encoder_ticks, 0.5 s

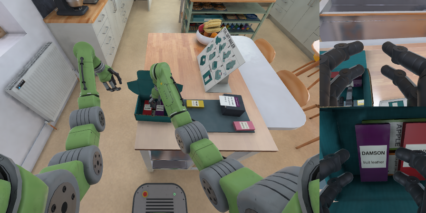R joints -22 22 36 50 127 138 63, 576 -2 82, 1 0 -100, 7 100 0, 59, tips 18 -38 146, 18 37 146, -18 37 146, -18 -37 146. L joints 13 35 30 48 72 -140 -134, 660 255 156, 13 -28 -95, 99 0 13, 23, tips 19 19 146, 18 -20 147, -18 -20 147, -18 20 147. Torso joints 798. Base. Head 0 55. Camera 108 2 734, 57 0 -82, 0 -100 0
1802,2302,2463,2614,3496,3620,2767,59,18,-38,146,18,37,146,-18,37,146,-18,-37,146,2197,2447,2390,2600,2871,460,524,23,19,19,146,18,-20,147,-18,-20,147,-18,20,147,798,0,0,2048,2048,2673

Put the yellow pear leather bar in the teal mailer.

1850,2220,2573,2642,3433,3696,2653,71,18,-43,146,18,42,146,-18,42,146,-18,-43,146,2197,2447,2390,2600,2870,460,523,23,19,19,146,18,-20,146,-18,-19,146,-18,20,146,798,0,0,2048,2049,2673
